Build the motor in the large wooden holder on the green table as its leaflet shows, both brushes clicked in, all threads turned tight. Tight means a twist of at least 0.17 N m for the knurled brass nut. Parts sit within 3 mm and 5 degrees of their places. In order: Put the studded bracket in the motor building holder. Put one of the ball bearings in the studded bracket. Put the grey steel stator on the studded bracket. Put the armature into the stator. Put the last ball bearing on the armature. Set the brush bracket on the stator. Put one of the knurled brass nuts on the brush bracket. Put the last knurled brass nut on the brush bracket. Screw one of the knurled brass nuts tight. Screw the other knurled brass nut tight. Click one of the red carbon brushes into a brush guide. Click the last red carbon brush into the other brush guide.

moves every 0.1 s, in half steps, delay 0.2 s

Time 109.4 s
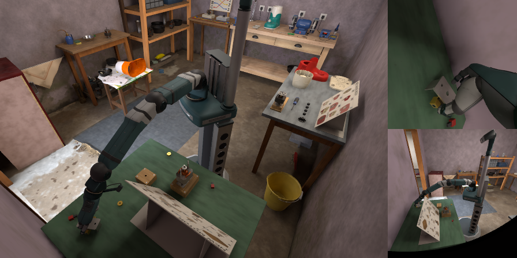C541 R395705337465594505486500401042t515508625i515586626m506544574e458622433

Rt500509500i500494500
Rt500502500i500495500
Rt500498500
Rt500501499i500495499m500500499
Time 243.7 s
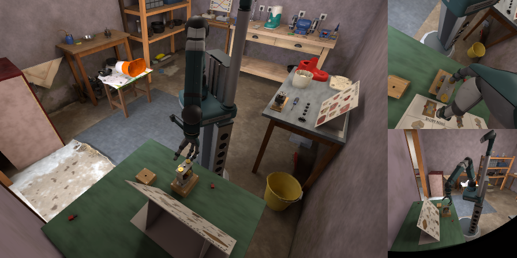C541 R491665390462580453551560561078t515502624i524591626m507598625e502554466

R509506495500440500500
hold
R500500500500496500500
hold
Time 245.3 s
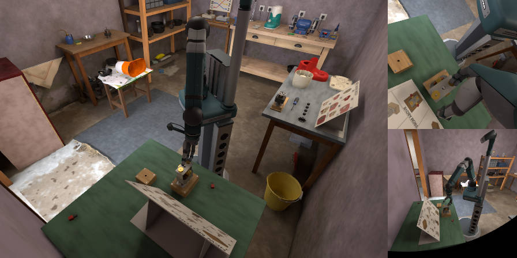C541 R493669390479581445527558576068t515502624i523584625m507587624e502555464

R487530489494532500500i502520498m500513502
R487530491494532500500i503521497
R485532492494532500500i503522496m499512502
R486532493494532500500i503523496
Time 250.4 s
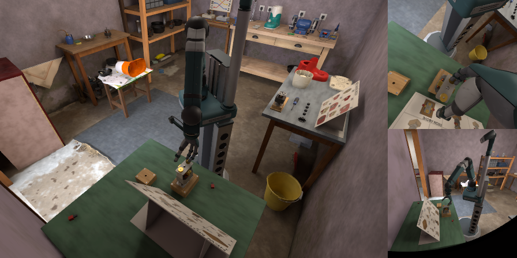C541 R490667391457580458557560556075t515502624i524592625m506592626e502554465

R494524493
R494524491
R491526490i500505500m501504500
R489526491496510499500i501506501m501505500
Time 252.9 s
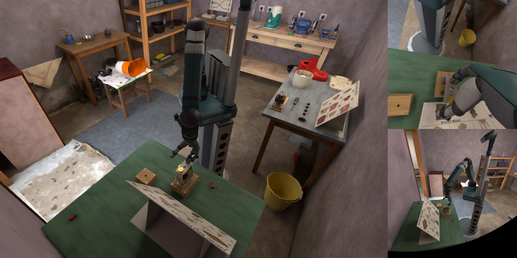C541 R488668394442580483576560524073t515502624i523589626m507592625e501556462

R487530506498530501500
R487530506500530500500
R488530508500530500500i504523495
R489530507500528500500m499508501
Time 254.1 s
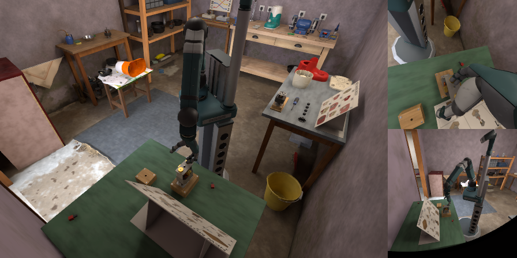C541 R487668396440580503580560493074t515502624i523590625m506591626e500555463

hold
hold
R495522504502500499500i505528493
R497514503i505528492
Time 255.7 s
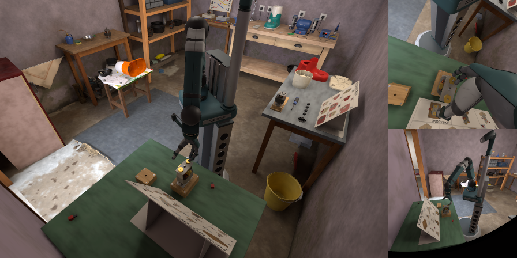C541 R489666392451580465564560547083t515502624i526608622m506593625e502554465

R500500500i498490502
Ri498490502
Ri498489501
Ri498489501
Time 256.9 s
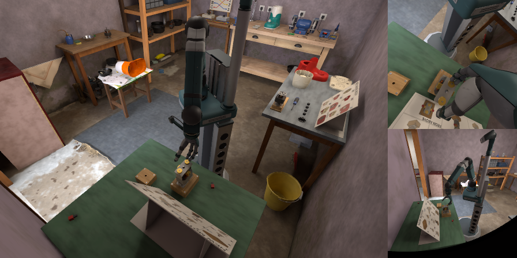C541 R490667391457580458556560557074t515502624i524591625m506591625e502554465

R487528481m500502502
R487530481m500503503
R484530479494508500500m500504504
R480528481492520500500i499495501
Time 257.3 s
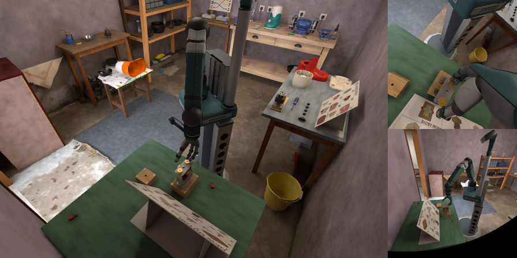C541 R490668392457581460557559558073t515501624i524591625m506590623e502555463

R478526481492528500500m500505504
R476528482492530500500m500505505
R476528482490524501500i499496500
R478528481490514501500i498495500m499505505
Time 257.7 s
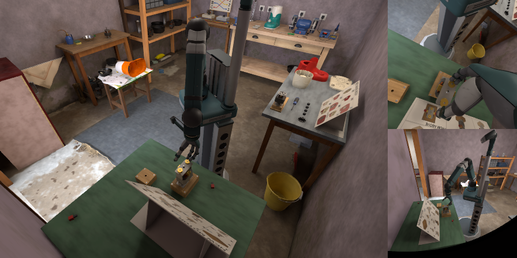C541 R490668392452581466563558551074t515502624i524591626m507591623e502556462

Rm500507503
Ri495492501m500508503
Rm500509503
R483526484492512500500i494491500
R482526486492524500500m500510502
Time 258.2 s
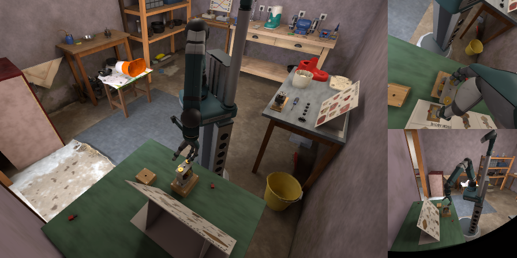C541 R489668392450581469567559546075t515502624i527594625m506589626e501556462

R482526486492526500500i493490500m500511502
R481526484494518500500m500512502
Rm500513502
Ri492490501m501513502
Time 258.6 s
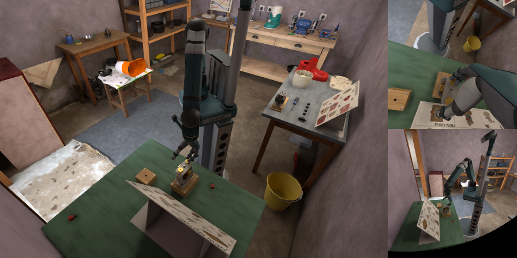C541 R488668393446580475571559538074t515502624i526593625m506588625e501556462

Rm501514502
R485522483
R488516487494504500500i492489500m502515502
R494510491i491488500
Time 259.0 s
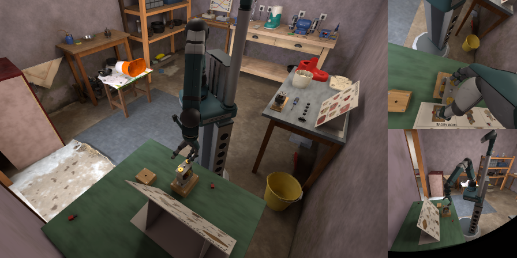C541 R488668394446581475571559537075t515502624i526594625m505589625e501556462

R497504497494502500500m503515501
R497496497i492487500
R498486494i492486500m504515500
R498482494
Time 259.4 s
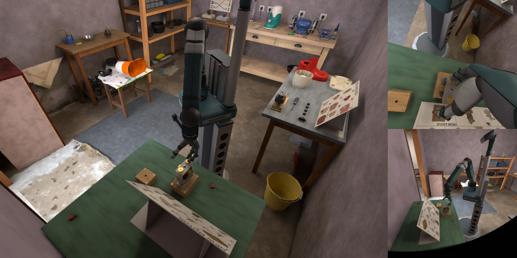C541 R488667394446580474571560537076t515502624i524595625m504591627e501555464

R499488496i496491500m504506499
R502500493498482501500i503506500m501495499
R506510490498448501500i505510500m499489499
R506510490500442500500i505508500m498491499
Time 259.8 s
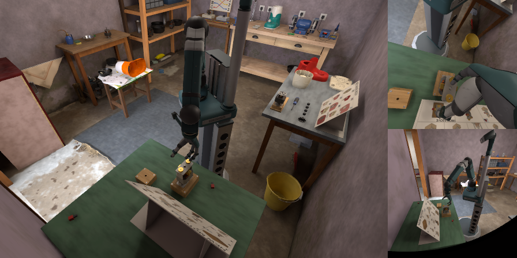C541 R488665393446580473572560536076t515502624i517582625m508604627e501554465

R503506495500466500500i504504500
Rm499498500
Rm500499500
hold
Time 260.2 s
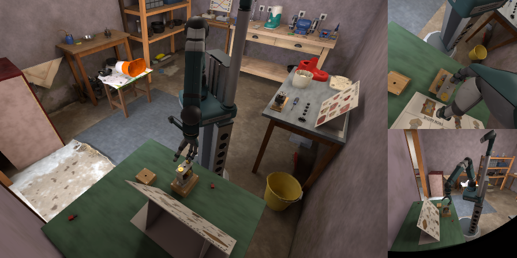C541 R489666390457580457557560556075t515502624i523591625m506593625e502554465

R500506500
R500518500
R500522500
R499520498500502500500
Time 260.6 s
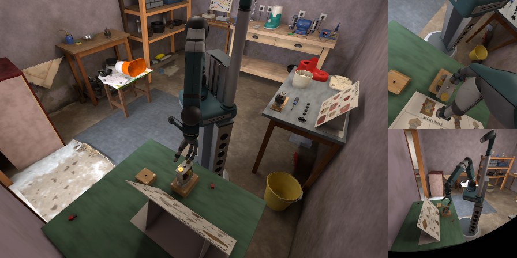C541 R489668390457580458557560556074t515502624i524590625m506592625e502555464

R496522493i500504500
R494524491i500506500
R492524492498506501500i500508500m500505500
R490524492498516501500i500509500m500506501
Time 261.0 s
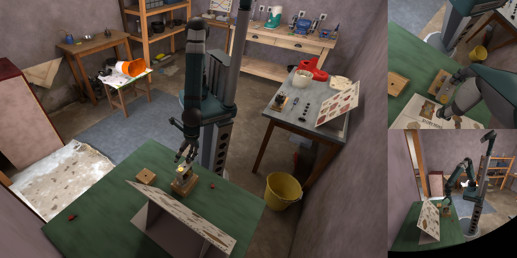C541 R490668391457580459557559556070t515502624i524586625m506588625e502555463

R486522493496524501500i501511500m500508501
R486522493494528500500i501513500
R486524495494524500500i501514499m500508501
R488524493i501515499m500508501
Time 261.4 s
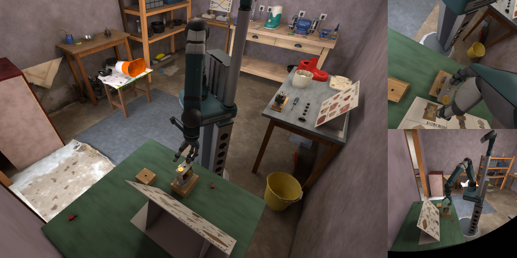C541 R489668392452581465564559549070t515502624i523586626m506589624e502556462

Ri502516498m500508501
Ri502517498m500509502
Ri502517497
R488526495498508501500i502518497
R487526497498522501500i502519497
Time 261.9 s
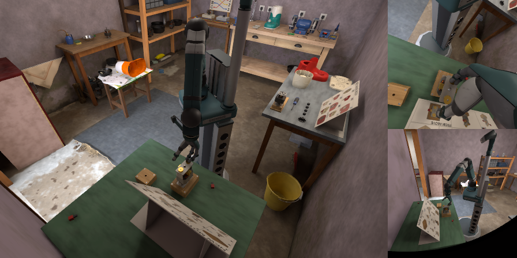C541 R489668392449580468567560544072t515502624i523587626m507591624e501556462

R487526499496524501500i502519497m499508502
R489526499496514501500i503520496
Ri503520496m499508503
Ri503521496
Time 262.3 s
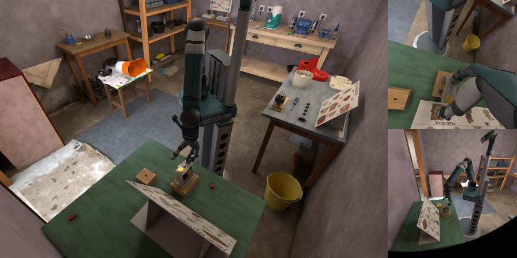C541 R488668392446580474571560537073t515502624i523588626m507592624e501556462

R491528496498502501500i503522496
R491524496i503522495
R493518498
R496512499498500501500i503522495
R498506501
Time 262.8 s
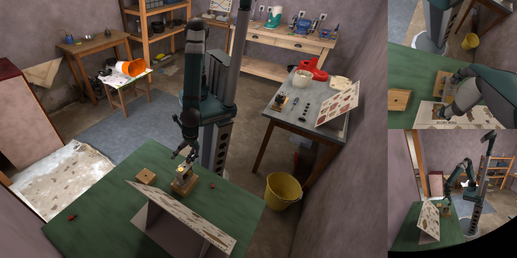C541 R488668393446580474572560535075t515502624i523590626m507593625e501555463

R501498502m499506502
R502490501i503516496m499504501
R502468501i502512497
R501440502i501500500m500497499
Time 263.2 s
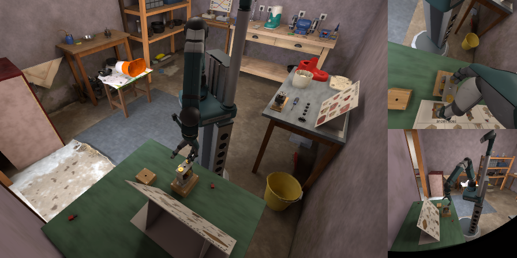C541 R488666393446580474572560535080t515502624i524598625m506596627e501555464

R499440502i498486503m501494498
R498468501500500500500i498484503
Ri498488502
hold
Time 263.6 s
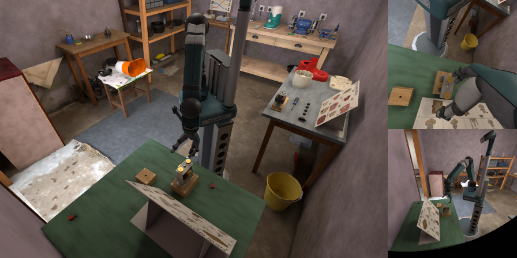C541 R488657393446580474572560535083t515502624i526604623m506595627e502552469

hold
R501500502m500498499
Rt500497500i497504500m499485496
Rt500492500i494509500m498465482
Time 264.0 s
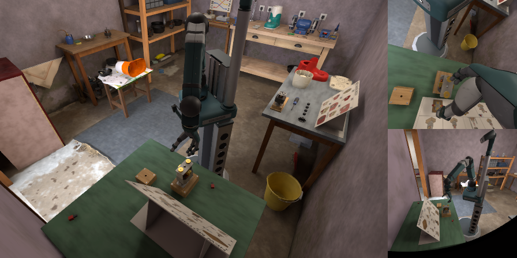C541 R488656393446580474572560535076t515502624i524593625m507592626e502552470

Rt500488499i493511499m499459464
Rt500490498i494508498m501469455
Rt500494499
hold
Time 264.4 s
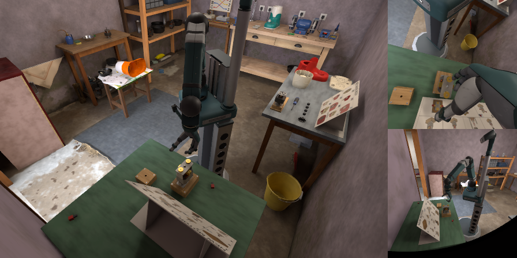C541 R488656393446580474572560535071t515494624i519602625m505557607e502552470

Rm500499496
hold
hold
hold
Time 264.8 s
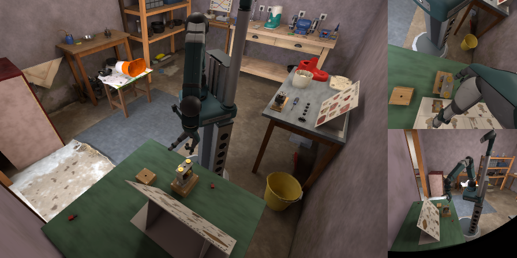C541 R488656393446580474572560535071t515488623i515605623m506544575e502552470

R484504496496506501500t500516501i500481502
R465510493494516500500
R439520488488526501500t500514501i500484501
R419528485484536500500t500512500i500488500
R399536486478546502500t500514500i500488500
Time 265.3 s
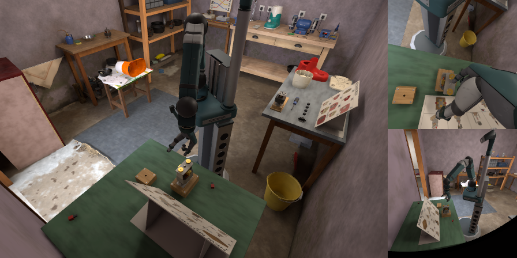C541 R483657392444579476574561528049t515502624i515588625m506544575e501552469

R387542489474552503500t500513500i500488500
R383548490469554502500t500511500i500490500
R384554492468556503500t500509500i500495500
R385558490464556504500t500500499i500496499
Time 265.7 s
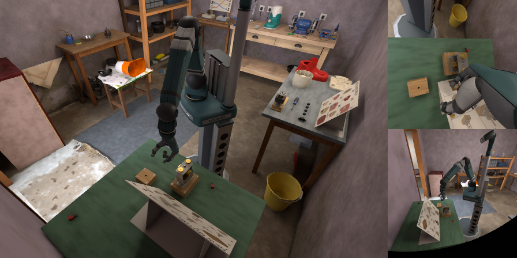C541 R462665389436575484577564491027t515516625i515574625m506543575e494554466

R386562485461556502500t501511497i501485496m500500498
R389564474459554503500t500502500i500497500m500500499
R393564463457550501500t501513498i501489498m500500498
R398560453459544503500t500498501i499507502m500500501
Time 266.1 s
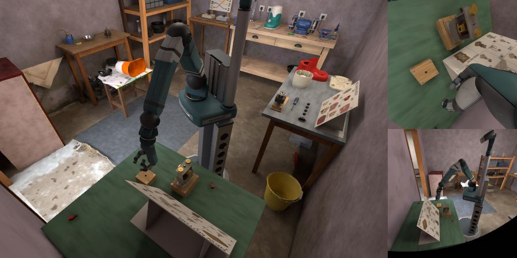C541 R438677386430571493563557447013t515525623i516563623m506543573e484559461

R400556444461538502500
R402552436463534502500
R403548431465530501500
R404544429467526501500
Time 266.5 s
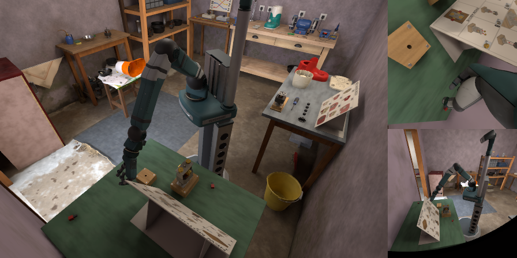C541 R414691374428569496539535415015t515525624i515568625m506543574e469575449

R403540427469524500500
R401538425471520500500
R403536425473518501500
R409532431477516500500
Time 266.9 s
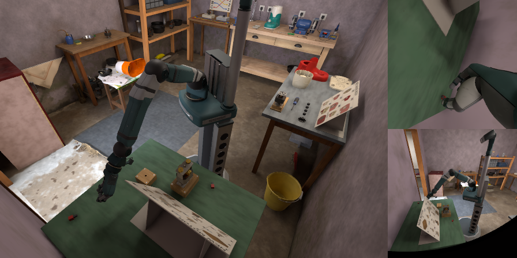C541 R395698362428569495524517404017t515524624i515569625m506543574e461589443

R420526441482512501500
R440518456486508502500
R461512471490506501500
R481506484
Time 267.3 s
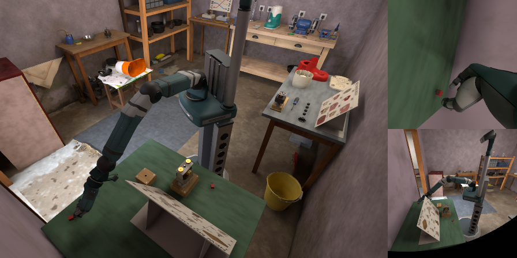C541 R375705348427568493512503401017t515524624i515569625m506543574e452616438

R496502493496500501500
hold
hold
R500518500501498502500
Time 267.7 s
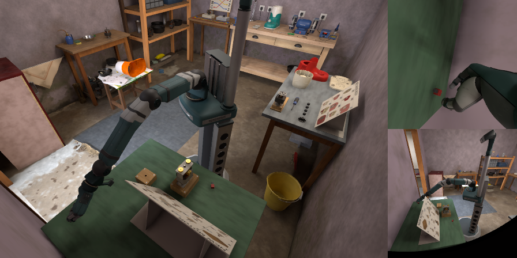C541 R373706346427568492511500401017t515524624i515569625m506543574e451621437

R500536500
R499542498
R501532496
R508520492499500498500
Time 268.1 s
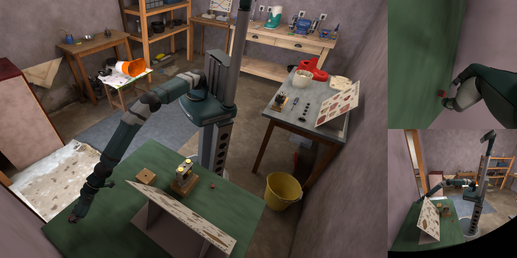C541 R373712345426567492512500401017t515524624i515569625m506543574e451626437

R510508485501500496500
R509500479500500494500
R507498481
R505498488499500496500
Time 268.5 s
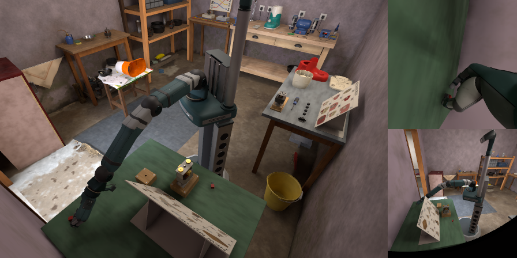C541 R374714343428569492512500401017t515524624i515569625m506543574e452630437

R503498495499500498500
hold
hold
R498500509
R496498516499502498500
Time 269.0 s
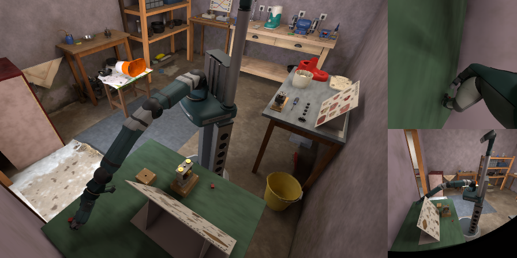C541 R375714341429570492511500401017t515524624i515569625m506543574e453632436

R489498513499504498500
R481498507
R478502502502502499500
R479498498500502500500
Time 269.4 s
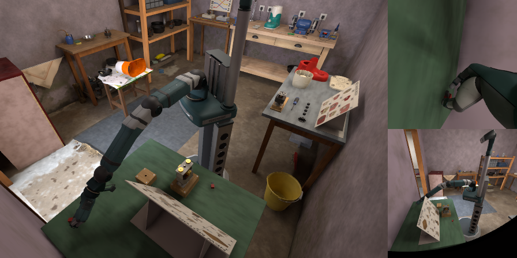C541 R374714343430571493510500400017t515524624i515569625m506543574e452631437

hold
hold
R500500500
hold
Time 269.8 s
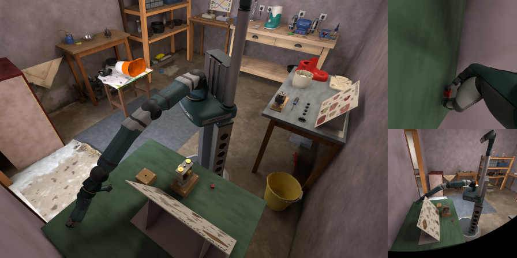C541 R370714343430571494509500400017t515524624i515569625m506543574e451635437

Rt500506500i500494500
Rt500512500i501488500
Rt500504500i501495500
Rt500505499i500494498m500500499
Rt501508498i501492497m500500497
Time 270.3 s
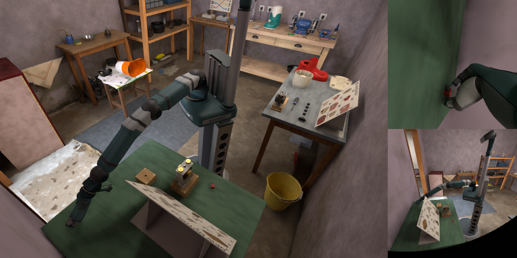C541 R370714343430571494509500400009t515529624i515564626m506543574e451635437

Rt501510497i501490497
Rm500500497
Rm500500497
Rm500500497
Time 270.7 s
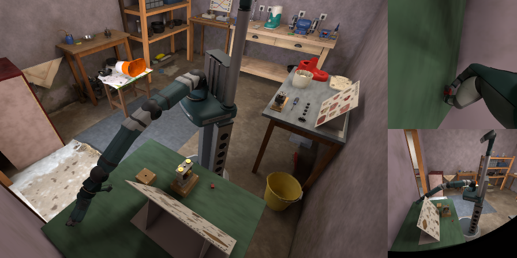C541 R370714343430571494509500400003t516533624i516559625m506544572e451635437

Rm500500497
hold
R500498500t500512497i502488496m500500497
R500484500t502522492i504478491m500500497
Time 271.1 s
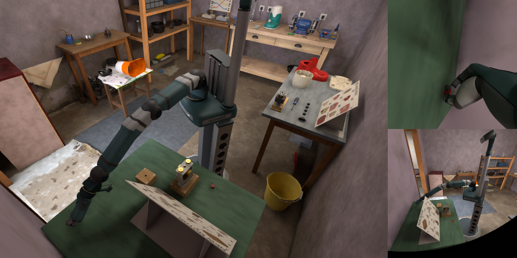C541 R370714343430571494509500400003t516533623i516559625m506544568e451635437

R501472502t503531486i506470484
R504472507m500501498
R509482518t504531485i506470484m500501498
R519488540502502499500
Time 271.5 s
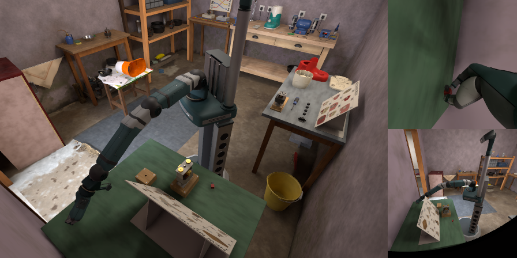C541 R371710344430571494509500400002t515534623i516558625m506544565e451629437

R531490562t504531486
R543492582499504498500
R549494590t504529487i506471486m500500499
R550496594501504498500
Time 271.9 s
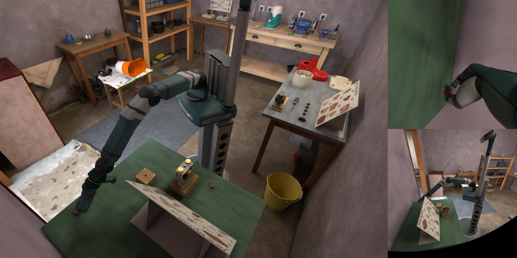C541 R377708355430571495507500400002t515534623i516559625m506545563e452611439

R550496594501504498500t504528488i506473487
R551496596501504498500t503526489i505474487
R552496594501504498500t503525489i505475488
R554498593501504498500t503524490i505475489
